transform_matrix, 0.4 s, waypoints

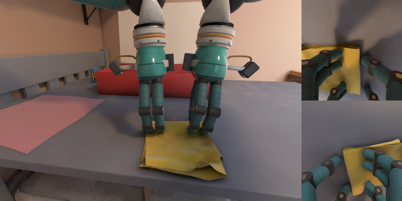R 445 -47 821, -12 10 -99, -99 -1 12, 38, tips 0 -28 146, 12 27 147, -12 27 147. L 435 34 820, -12 -11 -99, 99 -2 -12, 32, tips 0 25 145, 12 -24 147, -12 -24 147. Base. Head 8 22. Camera 190 13 966, 92 13 -37, 14 -99 0
right matrix: -0.003 -0.993 -0.119 0.445 -0.995 -0.009 0.101 -0.047 -0.101 0.119 -0.988 0.821; gripper: 0.038; thumb: 0.000 -0.028 0.146; index: 0.012 0.027 0.147; middle: -0.012 0.027 0.147
left matrix: 0.006 0.993 -0.119 0.435 0.994 -0.019 -0.107 0.034 -0.109 -0.118 -0.987 0.820; gripper: 0.032; thumb: 0.000 0.025 0.145; index: 0.012 -0.024 0.147; middle: -0.012 -0.024 0.147
base: 0.000 0.000 0.000
head: 0.138 0.384

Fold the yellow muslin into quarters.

right matrix: -0.003 -0.994 -0.110 0.444 -0.995 -0.008 0.101 -0.047 -0.101 0.110 -0.989 0.818
left matrix: 0.005 0.992 -0.128 0.434 0.995 -0.018 -0.103 0.034 -0.104 -0.126 -0.986 0.816; thumb: 0.000 0.025 0.146; middle: -0.012 -0.023 0.147
base: 0.001 0.000 0.000
head: 0.144 0.381
